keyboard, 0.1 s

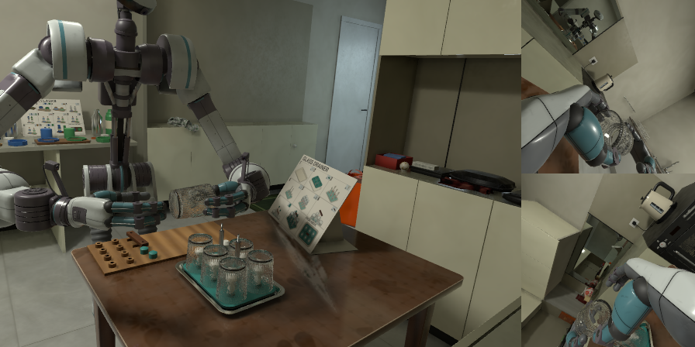R -235 293 817, 85 -1 53, 53 0 -85, 92, tips 21 2 153, 33 114 155, 9 114 155. L -122 301 888, -84 0 -55, -55 -2 84, 70, tips 20 -11 153, 33 -102 154, 9 -102 155. Base. Camera 572, 2 24 97, 100 -7 0

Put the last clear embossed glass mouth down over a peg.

R> d2 w1 L> x15
